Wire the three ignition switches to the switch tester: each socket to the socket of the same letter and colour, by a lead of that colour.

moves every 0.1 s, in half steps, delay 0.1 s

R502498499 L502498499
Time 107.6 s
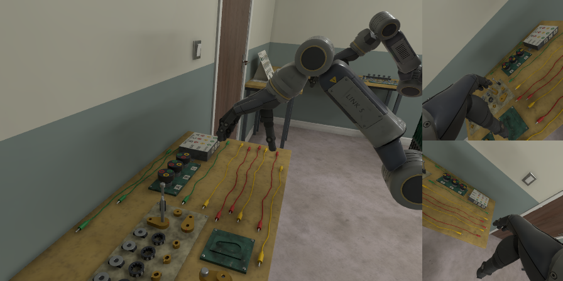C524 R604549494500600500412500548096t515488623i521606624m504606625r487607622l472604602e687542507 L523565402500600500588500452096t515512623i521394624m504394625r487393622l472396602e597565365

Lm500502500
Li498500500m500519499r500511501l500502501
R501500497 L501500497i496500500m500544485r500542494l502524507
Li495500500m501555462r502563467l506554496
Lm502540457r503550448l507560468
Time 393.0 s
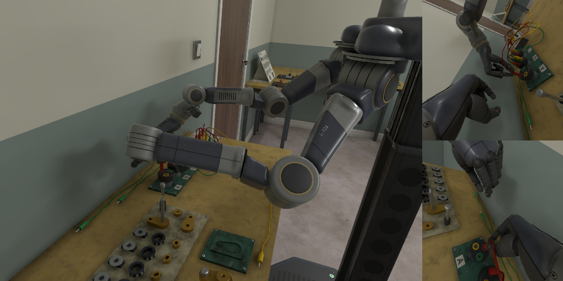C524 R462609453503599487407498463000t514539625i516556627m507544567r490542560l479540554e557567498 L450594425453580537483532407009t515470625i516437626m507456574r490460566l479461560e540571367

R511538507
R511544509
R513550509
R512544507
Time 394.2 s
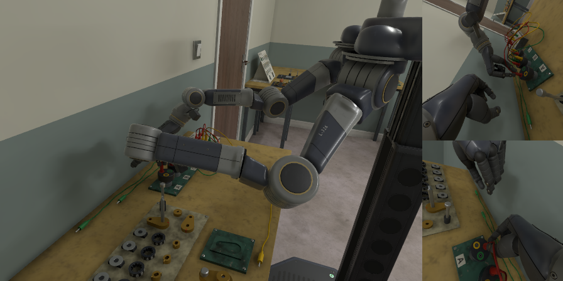C524 R462611453504599488407499463000t513539625i516555626m507544565r490543558l479541552e557567497 L450595425453580537483532407009t515470625i516437626m507456574r490460566l479461560e540571367

Rt502508498m500500501r500499501l500500501
Rm500500502r500499502l500499502
hold
R504494501i501492498m500500502
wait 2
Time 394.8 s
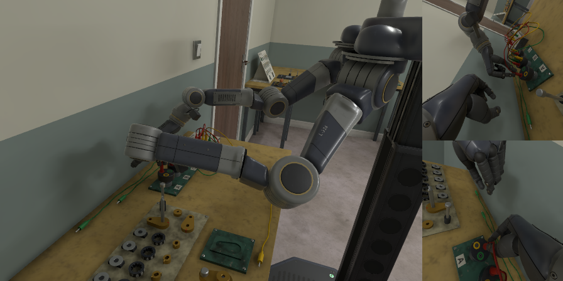C524 R462611453504599488407499463000t514538625i516555627m507544567r490542560l478540554e557567497 L450594425453580537483532407009t515470625i516437626m507456574r490460566l479461560e540571367

hold
Rr500500501l501500501
Rt502505498i501496498m500499502r500500502l501500502
Rt502497499i500503499m500499505r500499504l501499503
Rt501492499i499509499m500500506r500499505l500498503
Rt501492499i499510498r500498503l500499503
Rt500493499i499508499r500500502
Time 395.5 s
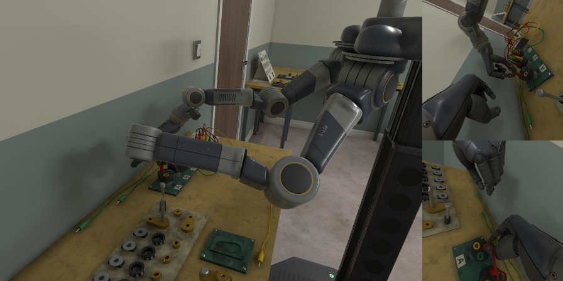C524 R462610453504599488407499463003t515533625i516559625m507544573r491540565l479539558e557567497 L450594425453580537483532407009t515470625i516437626m507456574r490460566l479461560e540571367

Rt500497500i499503500
hold
R504494505 L505498503
R499476517t500501500 L512494511
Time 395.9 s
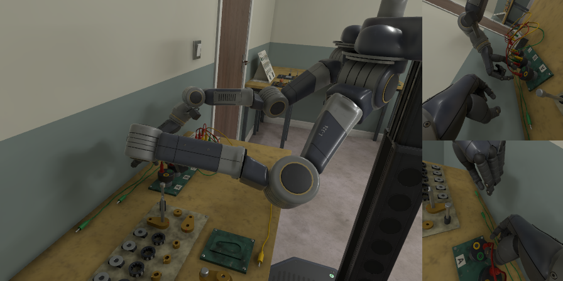C524 R462611453504599488407499463010t515529624i515564625m507544574r491540566l479539559e557567497 L450595425453580537483532407009t515470625i516437626m507456574r490460566l479461560e540571367

R499456530 L520488523
R512434532501502502500 L526484532e508502493
R533426532502506501500 L532482536
R562448531502512499500 L536480541
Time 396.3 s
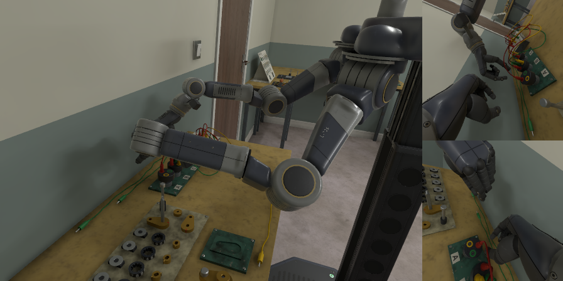C524 R463600459503599488407498464009t515530624i515564625m507544574r491540566l479539559e558568502 L454592430453580536483532407009t515470625i516437626m507456574r490460566l479461560e542572365

R584476535504518499500 L537480545
R595498538504520499500 L537480547
R597506537504520499500 L538480549
R595510538504522499500 L538480549e502502499
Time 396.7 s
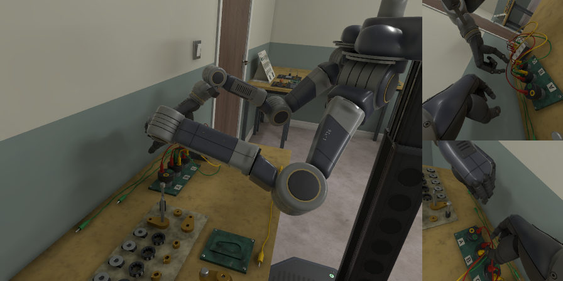C524 R481595467501599490403498477009t515530624i515564625m507544574r491540566l479539559e570583507 L461588440453580537483532407009t515470625i516437626m507456574r490460566l479461560e545575366

R595512538504524499500 L539480547e499498498
R595512536506524498500 L539480545e498500501
R595512536506526498500 L537480547
R595512538506526498500 L537480547
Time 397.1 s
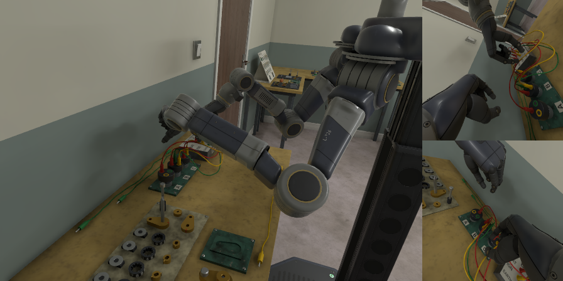C524 R501597475499600493400499495009t515530624i515564625m507544574r491540566l479539559e585594509 L469584450453580536483532407009t515470625i516437626m507456574r490460566l479461560e545575366

R595512538506524498500 L537480547
R595512538504524499500 L537480547
R595512538504524499500 L537480545
R595512538506522498500 L533482540e487488504
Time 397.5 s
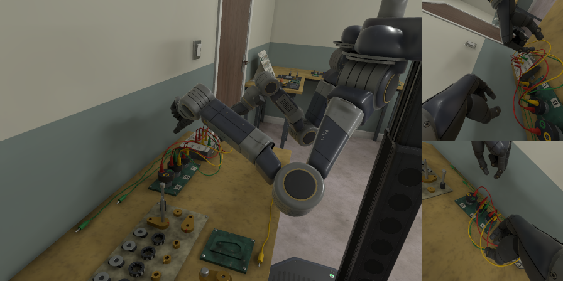C524 R519599482498600496401498511009t515530624i515564625m507544574r491540566l479539559e598600509 L476580459453580537483532407009t515470625i516437626m507456574r490460566l479461560e544575367

R593512537506520498500 L530484537
R583512533504518499500 L526486532
R573512528504516499500 L523488528
R559508524504512499500 L520490523
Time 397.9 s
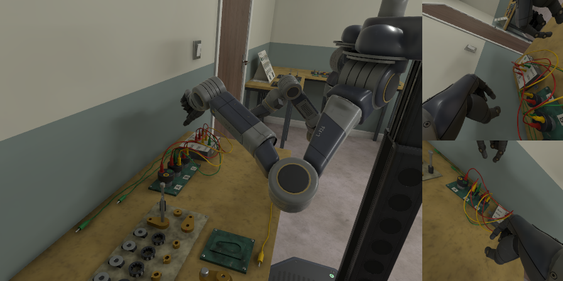C524 R541602491498600499404498528009t515530624i515564625m507544574r491540566l479539559e622603509 L483577468453580537483532407009t515470625i516437626m507456574r490460566l479461560e541573369

R543506518502508499500 L515492516
R524504510 L509494510
hold
hold
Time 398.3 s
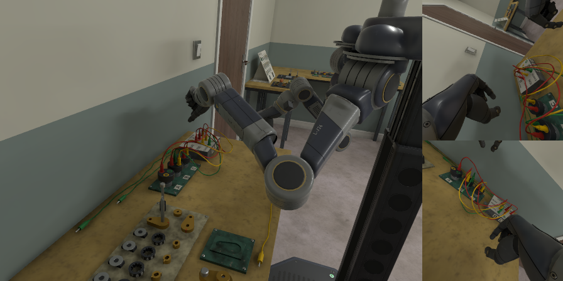C524 R548603494498600501406498533009t515530624i515564625m507544574r491540566l479539559e629603508 L486575472453580537483532407009t515470625i516437626m507456574r490460566l479461560e540573369

hold
hold
hold
R502500499 L502500499
R502502499
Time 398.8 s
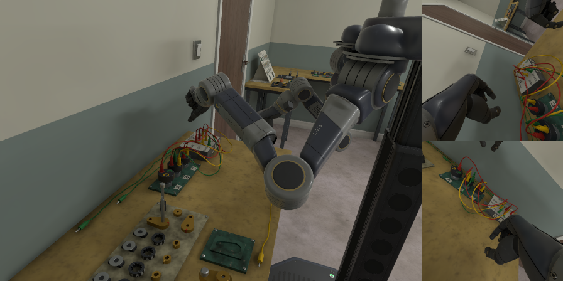C524 R548603494498600501406498533009t515530624i515564625m507544574r491540566l479539559e629603508 L485575471453580537483532407009t515470625i516437626m507456574r490460566l479461560e540573369

R502502499 L502500499
hold
hold
B499500500
B491496500
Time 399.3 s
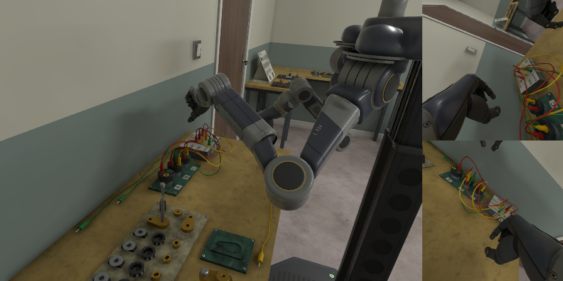C524 R548603494498600501406498533009t515530624i515564625m507544574r491540566l479539559e629603508 L485576471453580537483532407009t515470625i516437626m507456574r490460566l479461560e540573369

B477491500
B464485500
L517490501499500502500 B457482500
B457482500
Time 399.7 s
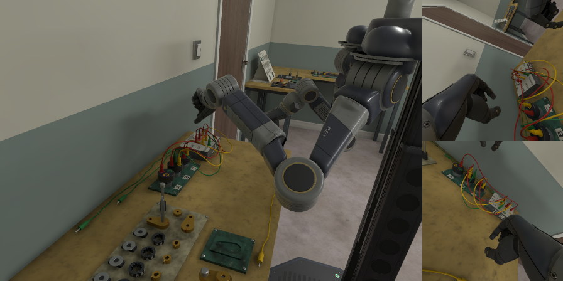C524 R557604494499600501406498533009t515530624i515564625m507544574r491540566l479539559e639603509 L494576471453580537483533407009t515470625i516437626m507456574r490460566l479461560e550573370

B464485500
B478491500
hold
hold
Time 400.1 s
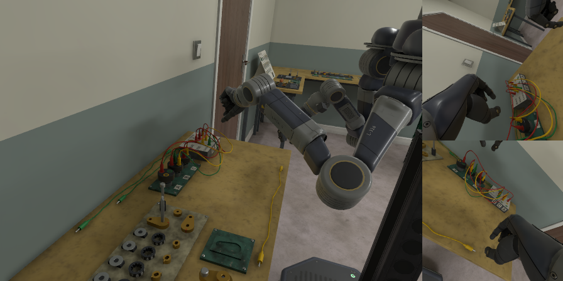C524 R577603495497600501406497533009t515530624i515564625m507544574r491540566l479539559e656603510 L514575473452580536483532407009t515470625i516437626m507456574r490460566l479461560e566573371

hold
hold
hold
hold
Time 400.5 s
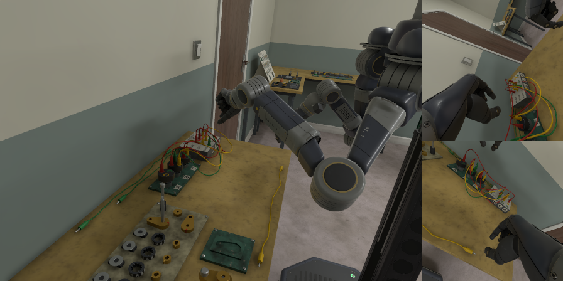C524 R574603495498600501406498533009t515530624i515564625m507544574r491540566l479539559e655603509 L510576472453580536483532407009t515470625i516437626m507456574r490460566l479461560e566573370

hold
hold
hold
hold
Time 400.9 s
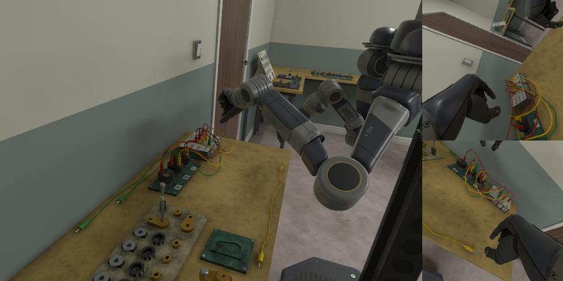C524 R574603495498600501406498533009t515530624i515564625m507544574r491540566l479539559e655603509 L511576472453580536483532407009t515470625i516437626m507456574r490460566l479461560e566573371

R503524497
R503554495
R502574493
R502584491500498500500
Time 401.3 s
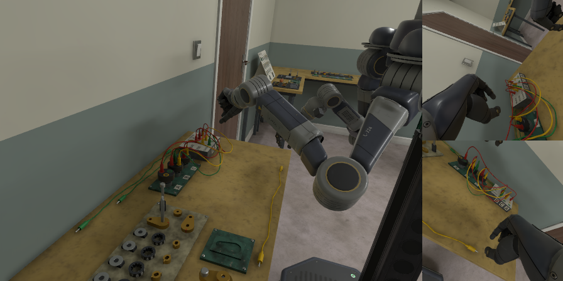C524 R574611494498600501406498533009t515530624i515564625m507544574r491540566l479539559e664602509 L512575472453580536483532407009t515470625i516437626m507456574r490460566l479461560e566573371

R500580494
R501566498
R502548499
R502532499
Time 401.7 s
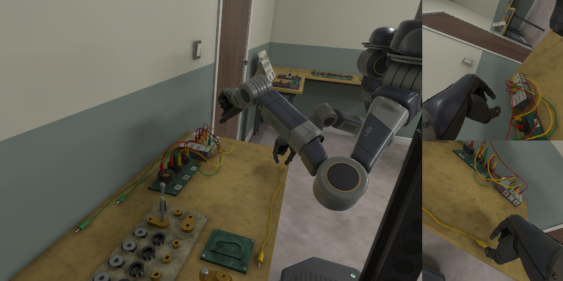C524 R574626493498600501405498532009t515530624i515564625m507544574r491540566l479539559e671600508 L511576472453580536483532407009t515470625i516437626m507456574r490460566l479461560e566573371

R502514499
hold
hold
Rt500504500i500497500
Ri500496500
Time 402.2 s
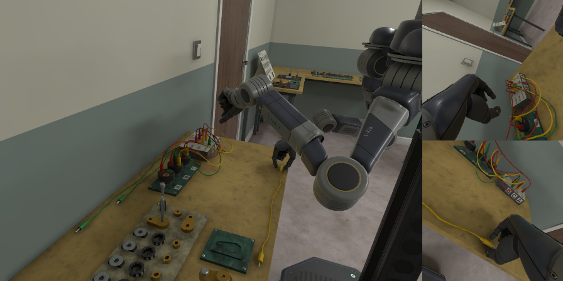C524 R574630493498600501405498532009t515530624i515564625m507544574r491540566l479539559e673599508 L511575472453580536483532407009t515470625i516437626m507456574r490460566l479461560e566573371

Rt501505500i501496500
Rt501505500i501495500
Rt500505500
Rt500506500i500496500
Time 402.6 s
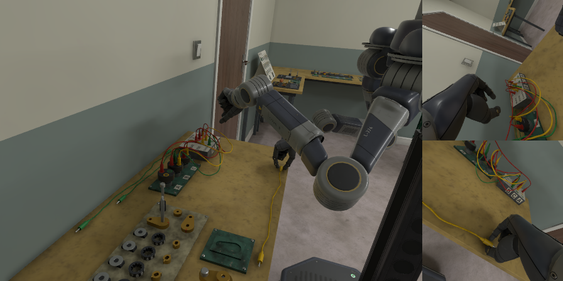C524 R574630493498600501405498532004t515533625i516560625m507544574r491540566l479539559e673599508 L512575472453580536483532407009t515470625i516437626m507456574r490460566l479461560e566573371

Rt500503499i500498500
R502504501t501505498i501495498
Rt501509497i501491497m500500497r499500497l500501498
Rt502513496i502489496l501500497
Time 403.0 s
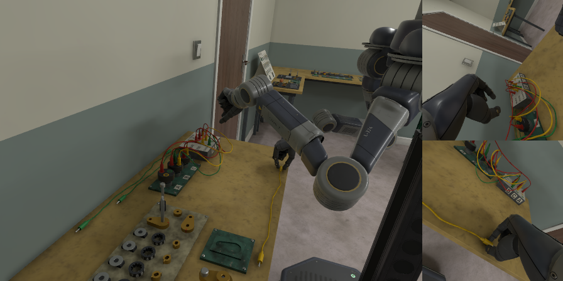C524 R574630493498600501405498532001t515534625i516557625m507544574r490540566l479539559e673599508 L511576472453580536483532407009t515470625i516437626m507456574r490460566l479461560e566573371

Rm500500497r500500497l501500497
Rm500500497r500500497l501501498
R502498501m500500497l501500498
R502478501t501512496m500500497r500500497l500500498 L502498508
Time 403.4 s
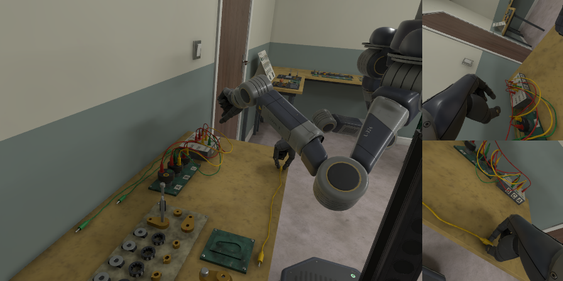C524 R574630493498600501405498532000t515535624i517556625m507544570r490540562l479539556e673599508 L511575472453580536483532407009t515470625i516437626m507456574r490460566l479461560e566573371

R500454500 L503494516
R494430502497496503500m500500497r500501497l500500498 L503492522
R492418507491492505500 L503492524
R483424513483486505500 L502490529
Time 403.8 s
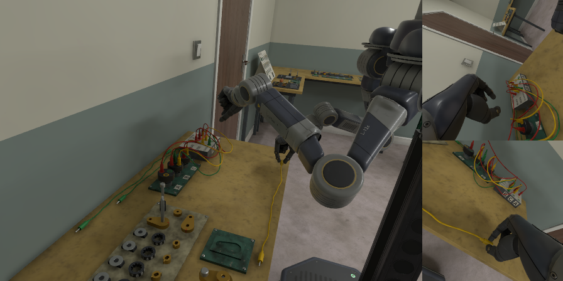C524 R573621493497600500405497531000t515536624i517557625m507544567r490540559l479539554e669600508 L511575475453580536483532407009t515470625i516437626m507456574r490460566l479461560e564572372

R476434518475480508500m500500497r500501498l500501499 L502490535
R470444519472478511500 L502490541
R465452523472478513500 L505488544
R461460524472478513500m500501499r499501499l500501499 L505486544
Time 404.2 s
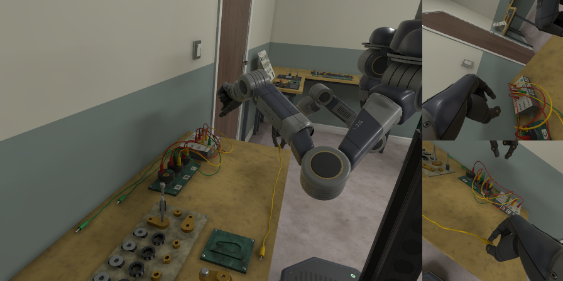C524 R568606496493598482402496519000t515536624i517557625m507544564r490542557l478540552e661602507 L511573483453580536483532407009t515470625i516437626m507456574r490460566l479461560e559570377

R459468523472478513500 L503486545
R459472523472478511500 L503486545e473480529
R457476523472478511500 L503488545
R455480524472478513500 L506490546
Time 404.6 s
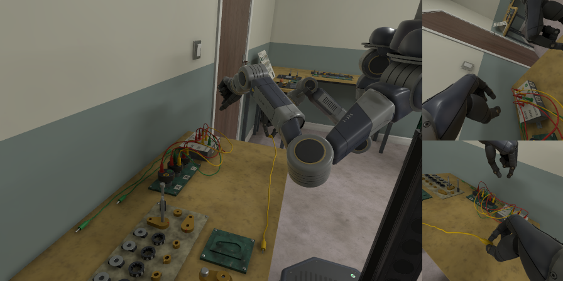C524 R558599501489592461401490503000t515536624i517557625m507545563r490542556l478541551e648603508 L512570493453580536483532407009t515470625i516437626m507456574r490460566l479461560e553566384

R457484523472478513500 L508492546
R455484524470480511500 L510496545
R455484524472480511500 L510500545
R453484525472478513500 L512504540
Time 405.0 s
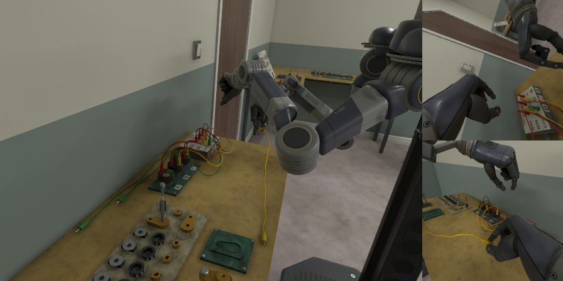C524 R546594506490578438403479489000t514536624i517557625m507545563r490542556l478541551e633602515 L513569505453580536483532407009t515470625i516437626m507456574r490460566l479461560e548564394

R451484525472478513500 L514508533
R449484526472480511500t503511496r500501500 L516514524
R449484526474480510500 L516518518
R445484527474480512500 L517520509e503508503
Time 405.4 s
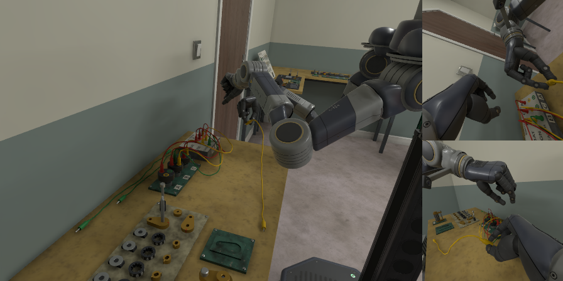C524 R535590511496563422408467478000t515536624i517557625m507545563r490543556l478541551e619596523 L515571512453580536483532407009t515470625i516437626m507456574r490460566l479461560e548565398

R444484528474480512500 L515518502
R450484521478482509500 L512516498
R461488516483488505500 L510512499
R480494508492494502500
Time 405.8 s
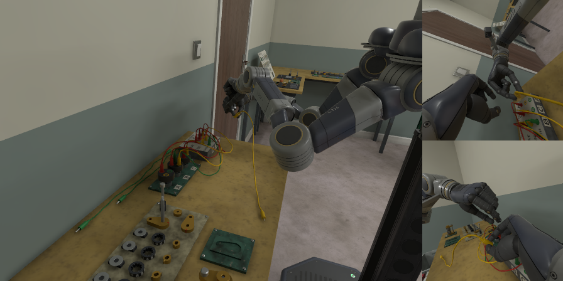C524 R525586516503549413414457473000t515536624i517557625m507545563r490543556l478541551e608588529 L518575513453580536483532407009t515470625i516437626m507456574r490460566l479461560e549566398

L504500499
hold
R504500499500502500500
hold
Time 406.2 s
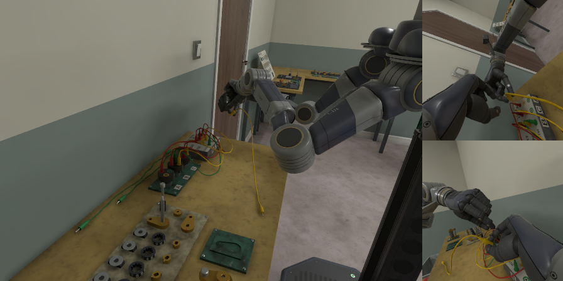C524 R522585517505546411416455472000t515536624i517557625m507545563r490543556l478541551e604585531 L519576513453580536483532407009t515470625i516437626m507456574r490460566l479461560e549567398

hold
hold
L520512498504500505500
L537524499507500510500
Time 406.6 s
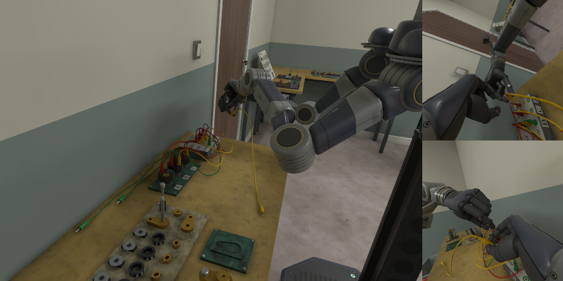C524 R522586517505546411415455472000t515536624i517557625m507545563r490543556l478541551e604585531 L519576513452580536483532407009t515470625i516437626m507456574r490460566l479461560e549567398

L539522499507500508500
L531514499504500505500
L519510501
hold
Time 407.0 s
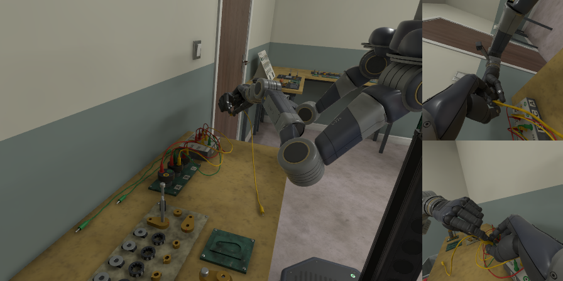C524 R522586517505546411415455472000t515536624i517557625m507545563r490543556l478541551e604585531 L526581513448576540481535408009t515470625i516437626m507456574r490460566l479461560e555575396

hold
hold
Lt500495500i500505500
hold
Lt500495500i500506500
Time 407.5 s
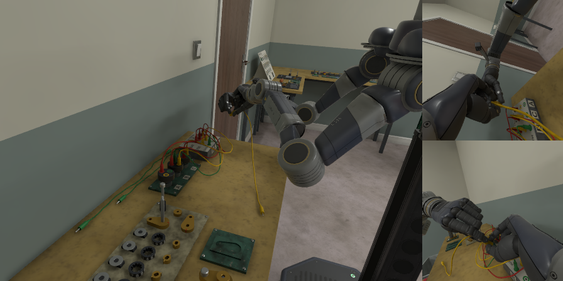C524 R522586517505546411415455472000t515536624i517557625m507545563r490543556l478541551e604585531 L526581513448576539481535408007t515469625i516438626m507456574r490460566l479461560e555576396

Lt500495500i501506500
Lt500495500i501506500
Lt500498499i500503499
Lt500494497i501506497m500500499r500500499l500500499
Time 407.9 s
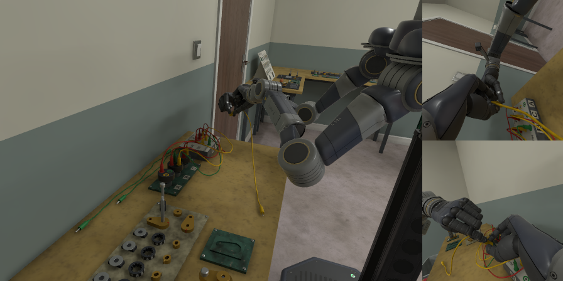C524 R522586517505546411415455472000t515536624i517557625m507545563r490543556l478541551e604585531 L526581513448576539481535408000t515464625i516444626m507456574r490460566l479461560e555576396

Lt500492497i501507497m500500497r500500497l501500497
Lt501492498
Li501507498m500500497r500500497l501499497
Lm500500497r500500497l500500498
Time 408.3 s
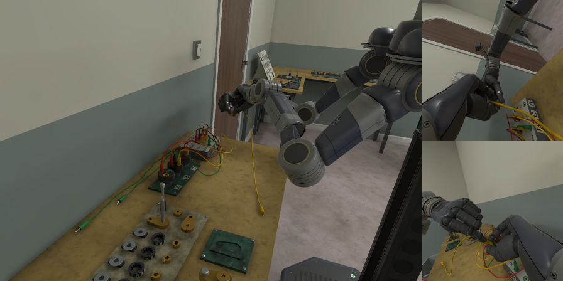C524 R522586517505546411415455472000t515536624i517556625m507545563r490543556l478541551e604585531 L526581513448576539481535408000t515463624i516445625m507456572r490460563l479461557e555576396

Lm500500497l500500498
Lm500500497r500500497l500500498
Rt502508498i501492497
Rt500503499i500497499 Lm500500497r500499498l500499498
Rt500499500i500501500
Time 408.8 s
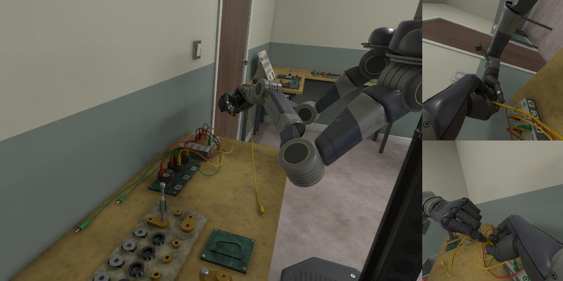C524 R522586517505546411415455472001t515535624i516557625m507545563r490543556l478541551e604585531 L526581513448576539481535408000t515463624i516445626m507456567r490460559l479460553e555576396

Rt500498500i500502500
Rt501497500i500503500 Lm500500499r499499499l500499499
Ri500503500
Rt500498500i499503500m500500501
